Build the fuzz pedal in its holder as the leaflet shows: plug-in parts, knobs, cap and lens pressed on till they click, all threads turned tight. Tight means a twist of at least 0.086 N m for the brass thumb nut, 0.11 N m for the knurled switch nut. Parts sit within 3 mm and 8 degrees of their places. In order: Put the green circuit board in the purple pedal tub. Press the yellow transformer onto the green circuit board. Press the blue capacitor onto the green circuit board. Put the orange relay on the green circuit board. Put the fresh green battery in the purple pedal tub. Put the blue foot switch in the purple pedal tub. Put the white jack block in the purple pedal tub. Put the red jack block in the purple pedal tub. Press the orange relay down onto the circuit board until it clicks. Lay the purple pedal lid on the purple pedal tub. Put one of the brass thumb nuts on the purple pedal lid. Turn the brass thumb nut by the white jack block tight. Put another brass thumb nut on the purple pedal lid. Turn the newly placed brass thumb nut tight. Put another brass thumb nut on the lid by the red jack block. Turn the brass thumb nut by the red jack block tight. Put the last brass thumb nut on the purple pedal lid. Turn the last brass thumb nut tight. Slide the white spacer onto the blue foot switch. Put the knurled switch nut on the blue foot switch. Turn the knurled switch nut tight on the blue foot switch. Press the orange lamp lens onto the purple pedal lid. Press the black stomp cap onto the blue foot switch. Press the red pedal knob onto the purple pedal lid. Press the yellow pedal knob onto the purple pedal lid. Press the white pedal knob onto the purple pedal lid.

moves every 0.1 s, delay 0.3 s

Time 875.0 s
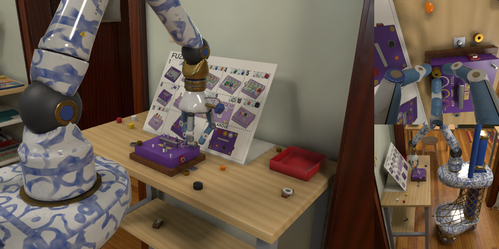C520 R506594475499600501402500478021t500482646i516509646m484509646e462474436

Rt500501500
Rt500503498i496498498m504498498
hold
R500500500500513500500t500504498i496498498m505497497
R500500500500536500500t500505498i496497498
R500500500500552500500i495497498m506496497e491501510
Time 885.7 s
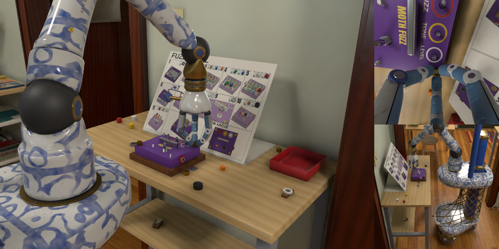C520 R506595475500600501593500538010t500487646i511505646m489506646e448479452

R500500499500558500500
R500500499500558500500t500505497i492499496e485516518
R500500499500558500500
R500500500500557500500
R500500500500557500500
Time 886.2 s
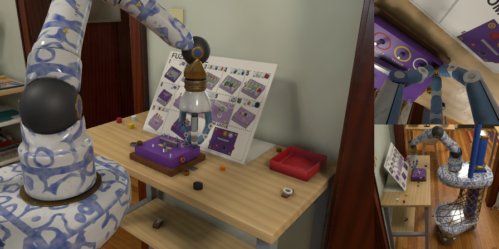C520 R506595475500600500576500436009t500487646i510506645m489506646e441485461

R500500500500558500500e488520518
R500500500500558500500
R500500500500558500500
R500500500500558500500t500503499i495499499m507495496
R500501500500558500500t500502500i497499500e492522514
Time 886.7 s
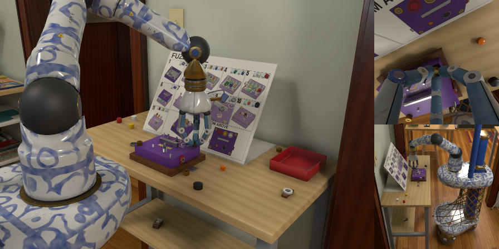C520 R506595474500600500468500405009t500488645i509507645m489506646e432497472

R500501501500544501500i499499500
R500501500500521501500i498498499m505495497
Rt500502499m504496498
R501502500m503497499
R501502500500500500500
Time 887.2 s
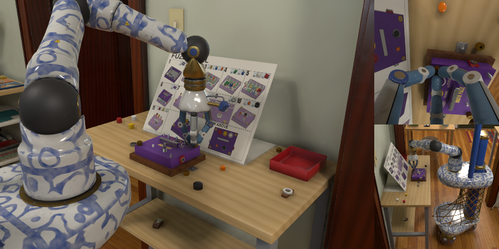C520 R506594474500600500408500461006t500488645i509506645m491505645e429505477

hold
Rm503497498
Rt500501499i499499499m501498499
Rt500499500i499500500m500500501
Ri501501500m499501500
Rt500498500i502501500m498501500
Rt500498500i502501500m498501500
Rt500497500i503501500m497501500
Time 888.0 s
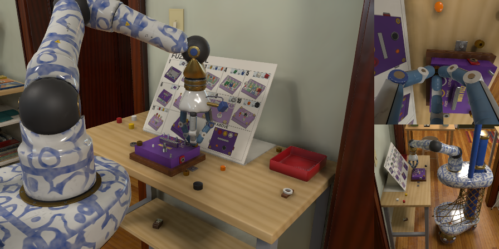C520 R506594475500600500407500462008t500487645i510507645m490507646e429505477

hold
Rt500499500i502501500
R500499500t500501500
R500498500t500501500
R500496500t500500501i500500501m498501501
R500494499t500498501i501500501
R500494499500488500500t500497501i502501501m498501501
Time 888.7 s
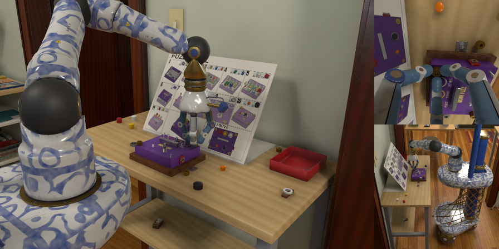C520 R506595475500600500408500462014t500485645i513508645m487508645e429505477

R500496500500468500500
R500499500500455500500m498501500e504486491
R501500500500451500500
R500500500500450500500
R500499500500450499500
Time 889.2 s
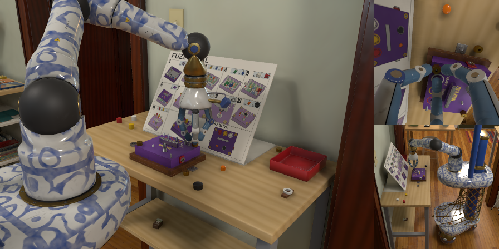C520 R506592474500600500418500442019t500483646i515509646m485509646e430501475

R500502500500461499500i501500500e505489491
R500507500500481500500
R500508500
hold
hold
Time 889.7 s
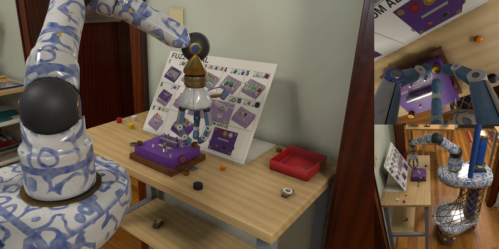C520 R506593474500600500492500400020t500482646i515509646m484510646e433493469

hold
Rt500502500i499499500m502499500
Rt500504500i497498500m504498500
hold
Rt500504500i497498500m504498500
Rt500499500i497498500m503498500
Rt500501500i499500500m501499500
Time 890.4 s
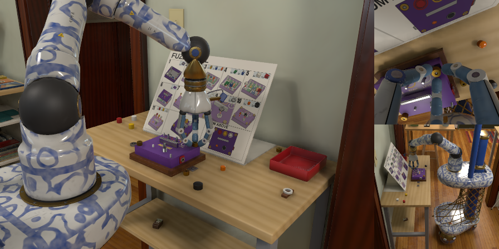C520 R506595474500600500496500400016t500485646i514508646m486508646e434494469

Rt500504498i496498498m504497497
Rm505497497
R500500500500503500500i497498498m504498497
R500500500500521500500i497498498m504498498
R500500500500539500500t500504498i496498497m505497497
R500500500500547500500i495498498
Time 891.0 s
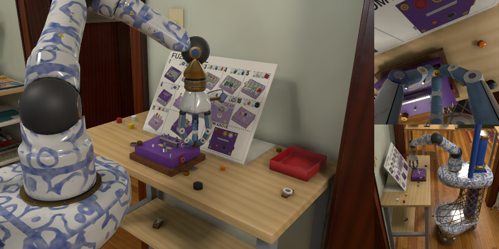C520 R506595475500600500495500400011t500486646i511507646m489507646e434494470

R500500500500549500500t500505498i494498498m506495497e492519514
R500500500500550500500t500505498i493498497m506494497
R500500500500546500500t500506497i493498496m507494496
R500500500500529500500t500503499i495500498m504496498
hold
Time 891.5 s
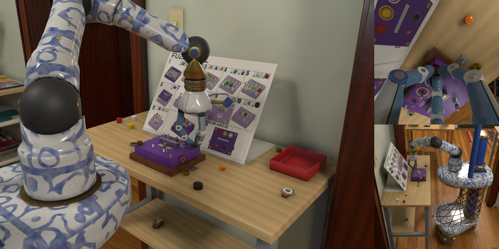C520 R506595474500600500435500424010t500487646i511505645m490507645e431500474

Ri497500499
Rm504495497
Rt500502499i498500499m503496498
Rt500501500i499500500m501499500
Rt500499500i501500500m499500500
Rt500499500i501501500m499501500
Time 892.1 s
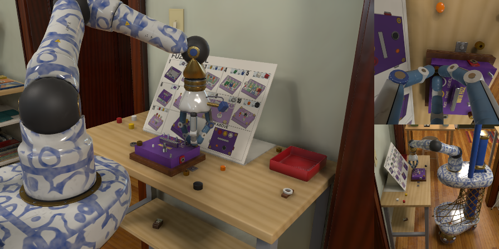C520 R506595474500600500408500460010t500487646i511506645m489508646e429504477

Rt500498500i501501500m498501500
Rt500497500i502502500m498501500
Rm498501500
hold
Ri500499500m498501500
R500499500i499499500
R500498500
R500495500
R500492500500496500500i501501500
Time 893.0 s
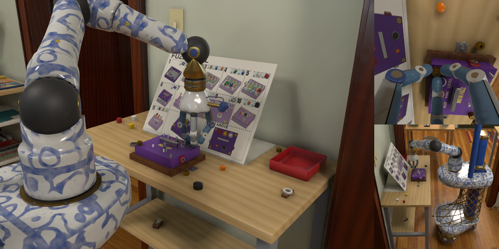C520 R506595474500600500409500460016t500483646i513508645m487508646e429504477

R500494500500477500500t500499500i502501501m499500500e502492494
R500498500500455500500i503502501e505486491
R501500499500445500500m498500500
R500500499500444500500i502501501m499500501
R500500500500444500500t500499501
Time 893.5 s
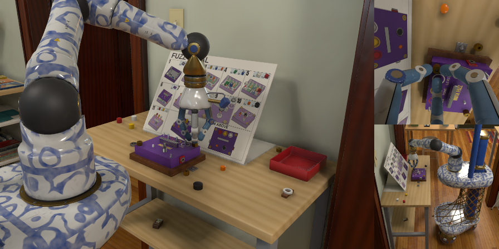C520 R506592475500600500421500439017t500483646i514508645m486509646e430500474

R500499500500443500500e509483485
R500499500500443500500
R499500500500443500500
R500500500500443500500
R500499500500444500500
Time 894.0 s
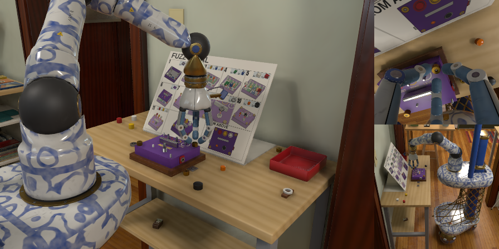C520 R506592474500600500504500400021t500482647i516509646m484509647e434492468

R500499500500444500500e511487484
R500500500500443500500
R500500500500443500500
R500499500500444500500
R500499500500444500500e511492486
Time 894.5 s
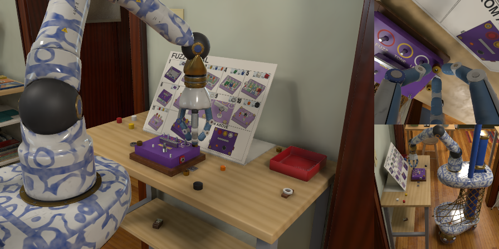C520 R506592475500600500594500466021t500481647i516509646m484509647e442482456

R500501500500448500500
R500506500500467500500
R501509500
R500507500
R500503500500500500500
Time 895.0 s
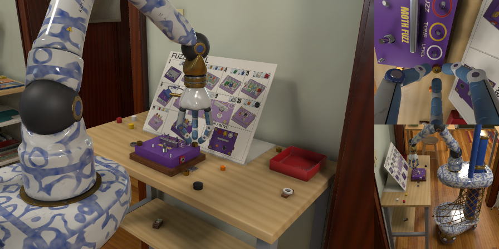C520 R506593475500600501580499561021t500481647i516509646m484509647e448478450

hold
hold
Rt500504500i498499500m503498500
Rt500506500i496498500m505497500
Rt500506500i496498500
Rt500502500i496498500m504498500
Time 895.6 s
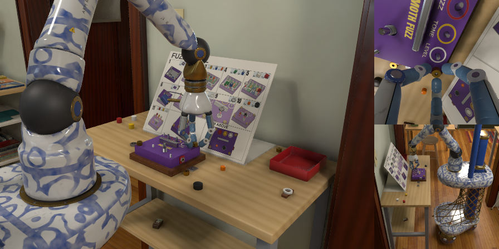C520 R506595475500600500577500564021t500482647i516509646m484509647e449479451

R500500500t500505497i496498498m505497497
Rt500510494i490494493m512493492
Rt500513493i486492491m515491490
Rt500513493i486492491m515491490
R500499500500504500500t500516491i482490488m519489487
R500499500500521500500t500517491i480489487m520488486
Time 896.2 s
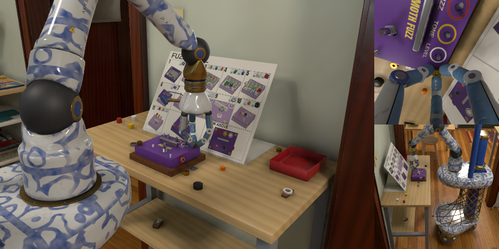C520 R506595475500600500577500564010t500487646i512506646m489506646e449479451

R500499500500540500500t500518490i480489486m521488485
R500499501500548500500i479488486e488508514
R500499501500550500500
R500499500500550500500
R500499500500550500500
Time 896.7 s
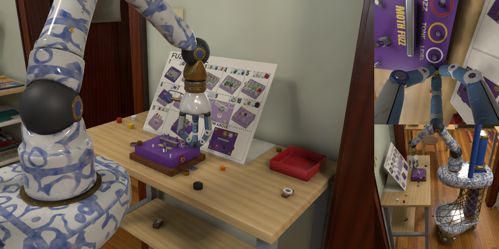C520 R506595475500600500596500529008t500488646i511506645m490505646e446481455

R501499500500550500500e487511515
R501499500500550500500t500517491i479490487m520488486
R500499499500550500500
R500499499500550499500i478494487m518485486e487514515
R501499499500550499500
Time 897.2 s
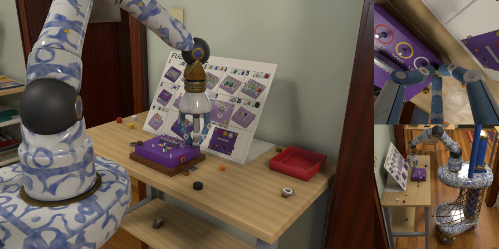C520 R506595475500600500585500447008t500488646i512504645m491507646e441485461

R500499500500547500500t500515492i478496488m516483487
R500499499500529500500t500512494i481498491m512484490
R500499499500510500500t500510494i483500492m509485491
Ri483501493m508484492
R500499500t500512494i482500491m509483491
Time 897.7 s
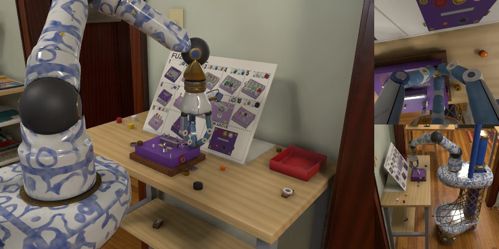C520 R506596475500600500508500400008t500489646i513503645m492509646e435492468

R500499500500503500500t500516492i480495488m513482488
R500499500500520500500t500517491i481491488m515481487
R500499500500534500500e492514511
R500499500500525500500m514481487
R501499500500510500500t501516491i482492489m512481488
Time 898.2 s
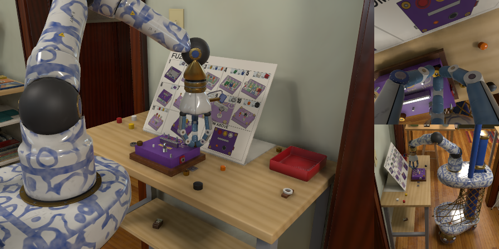C520 R506595474500600500498500400008t500488646i510508645m492508646e435493469

R501499500
hold
R501499500500503500500i482493489m511480488
R501499500500519500500
R501499500500533500500
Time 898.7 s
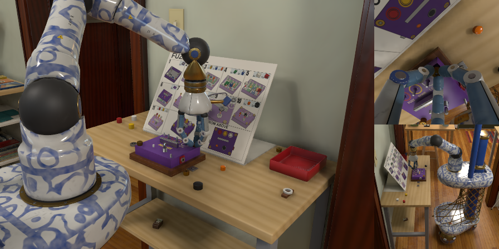C520 R506595474500600500465500406008t500487646i510507645m492508646e433497472

R501499500500526500500m510479488
hold
Rt501516491i479494488m514485488
hold
Rt501513493i484494491m512490491
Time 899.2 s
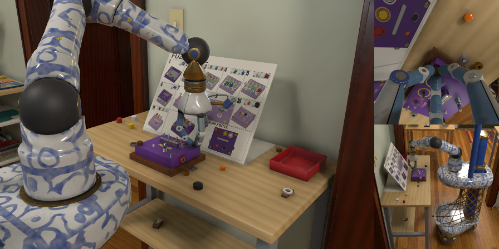C520 R506595475500600500436500423009t500487646i512505645m489503645e431500474

Rt500504498i494498497m504496497
Rt500499500i501500500m499500500
Rt500499500i501501500m499500500
Rt500498500i502501500m499500500
R500500500t500498500i502502500m498500500
Rt500497500
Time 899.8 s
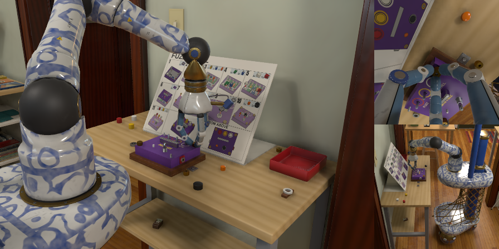C520 R506595474500600500436500423013t500485647i514506646m488505646e431500474

Rt500498500i500501500m498500500
Rm497500500
hold
Rm497500500
R500499500m497500500
R500497500
R500494500m497500500
R500491500499497500500
R500493500499481500500i501500501m500502501
R500498501500464500500t500499500i501501501m500503501e504488491
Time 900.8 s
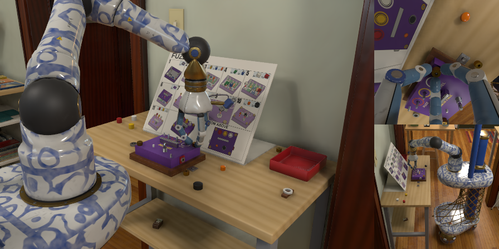C520 R506594474500600500436500424018t500482647i515507646m485506645e431499474

R500500500500456500500
R500499500500454500500
R500499500500455500500i501501500e508485487
R500500500500455500500
R500500500500454500500m500501501
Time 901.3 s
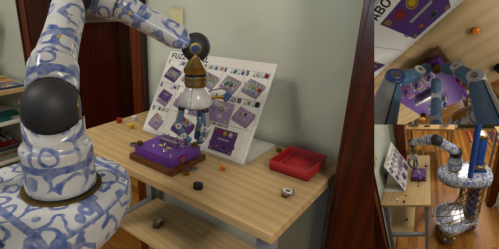C520 R506592475500600500484500401020t500482647i515508647m484508646e434493468

R500500499500457500500e509488488
R500505500500474500500
R500509500500491500500
R500507500
hold
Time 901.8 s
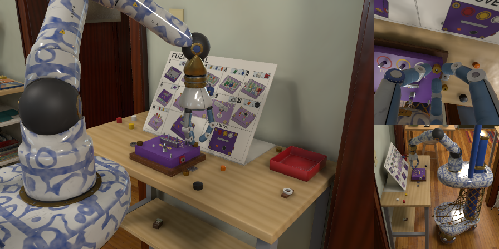C520 R506592474500600500556500417021t500481647i516509647m484509647e437487463

hold
hold
Rt500505500i496498500m505497500
hold
Rt500505500i495498500m505497500
Rt500502499i497499499m504498498
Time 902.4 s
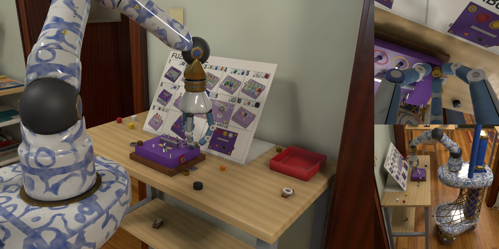C520 R506595475500600500563500422019t500483647i516509647m485509647e439487463

Rt500509496i489494494m512493493
Rt500516491i481489487m520489486
Rt500516491i480488487m520488486
Ri482489488
R500499500500511500500t500516491i482488487
R500499500500529500500i482487487m520487486
R500499500500542500500
R500500500501546500500e490515514
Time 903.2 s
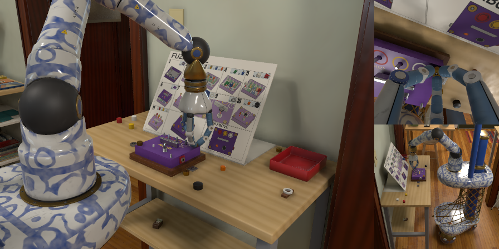C520 R506595475500600500563500422008t500488646i510507645m490506646e439487463

R501500501501536500500i480492488m515484488
R501503501500517500500t500510494i483494490m513489489
R501503501t500511494i482494489m514488489
hold
hold
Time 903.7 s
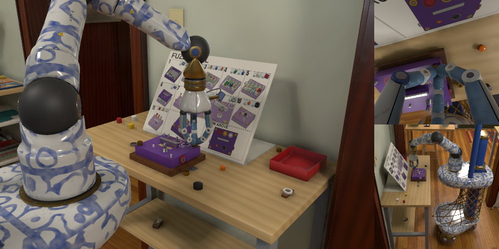C520 R506594474500600501499501400002t500492644i510502644m496507644e434493469

Rt500508495i485495491m511490491
Rt500501498i493500496m503495496
Rt500493502i502505501m493501501
Rt500490503i506507503m489503503
Rt500488504i507508503m488503503
Rt500488505i506507503m491502503
R500500500t500496502i502502501m497500501
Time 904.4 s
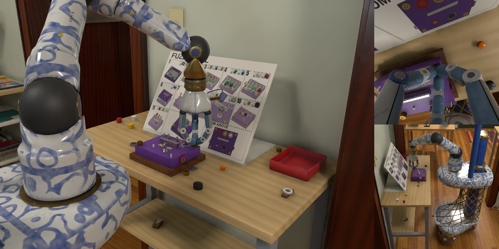C520 R506594474500600500498500400004t500491643i510503644m493507644e434493469

R500498500t500501500
R500498500
Rt500502499
Rm501500500
hold
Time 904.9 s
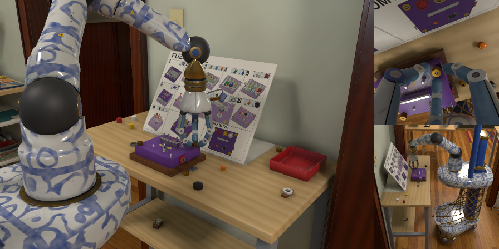C520 R506595475500600500498500400023t500480647i517510647m483509647e434493469

hold
R497495494500498500500
R495490487500492500500
R500489481501475500500
R509492478501459500500
R518494481501451500500
R522495486502449499500e529487481
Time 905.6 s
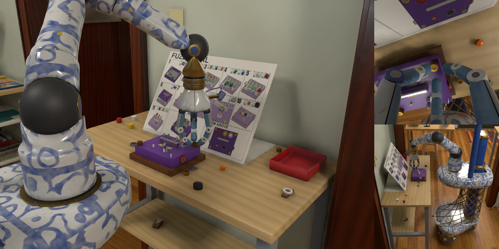C520 R505592472500600500504500400021t500481647i516510647m484509647e433490466

R525497490502449499500
R526498491502449498500
R528498493502449498500
R528498495502449497500
R529499496503449497500e527501490
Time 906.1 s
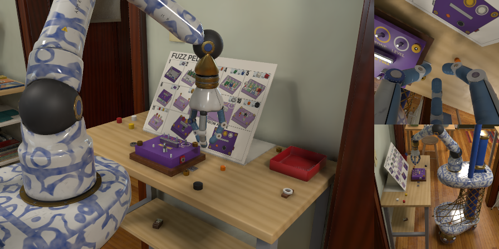C520 R516589463499600504585503447021t500481647i516510647m484509647e450481453

R529499497503449497500
R529500498503449496500
R529501499503449496500
R529501500502449495500
R530501502503449495500e525510492
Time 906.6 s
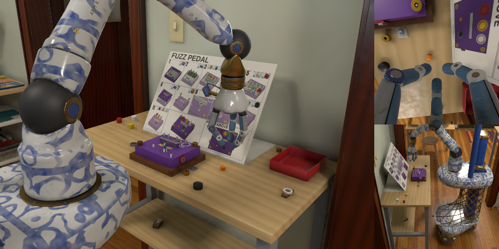C520 R530589461498600507595499530021t500481647i516510647m484509647e463481449

R530501504503449495500e525511493
R530503505503449494500e525512491
R530503506503449493500e525513490
R529503507503449493500e525515491
R529504511503449493500e525517492
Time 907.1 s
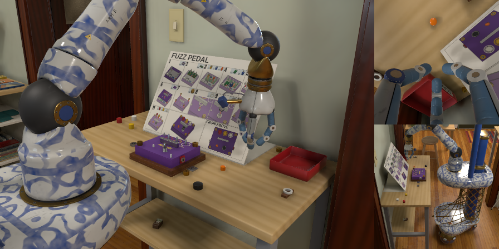C520 R546589462497599511529490595021t500481647i516510647m484509647e478486444

R529506514504449493500e526520493
R528507518504450493500
R526509523503451492500
R522511532503456492500
R516513538503464493500
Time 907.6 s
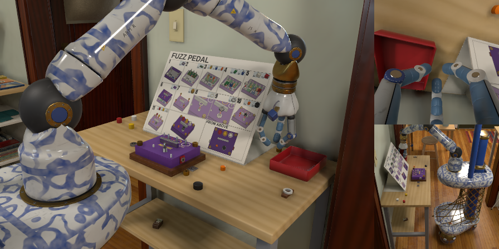C520 R563592468497599515430487570021t500481647i516510647m484509647e495498439

R507512534502478496500
R500508525501491498500
R498504515501497499500
hold
hold
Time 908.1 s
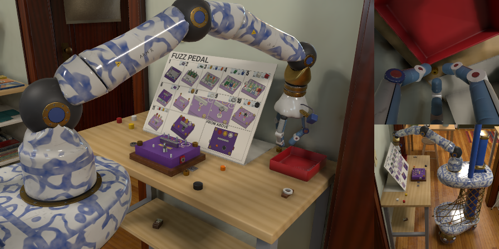C520 R572597483496598517402494516021t500481647i516510647m484509647e502511442

hold
R498506503
R497512505
R498514505
R499511504
